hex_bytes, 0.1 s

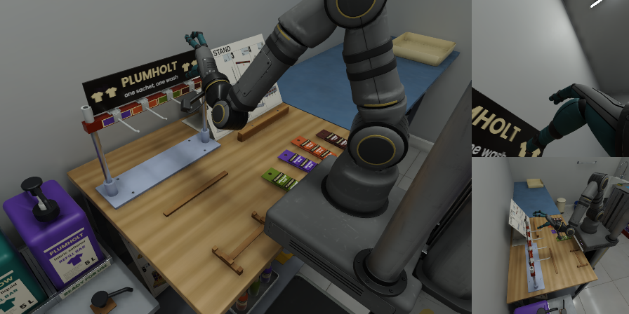R -105 271 731, -53 24 81, 5 -95 31, 80, tips 13 -7 104, 18 84 106, 3 86 106. Base. Camera 628, 3 63 78, 100 -4 0

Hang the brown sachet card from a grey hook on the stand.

72A85580388B779886016800800800800800800800800800800800800
